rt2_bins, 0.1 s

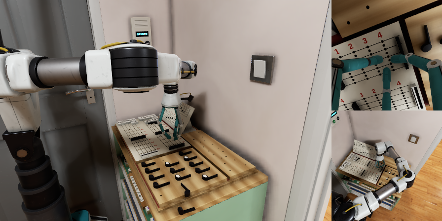R 575 -122 846, 0 0 -100, -74 -67 0, 17, tips 0 -15 199, 13 8 199, -13 7 199. Base. Camera 280 -841 1249, 33 88 -34, 93 -37 -5

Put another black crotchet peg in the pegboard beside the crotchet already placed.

0 130 113 127 128 127 164 231 128 128 128 128 128 128 128 128 128 128 128 128
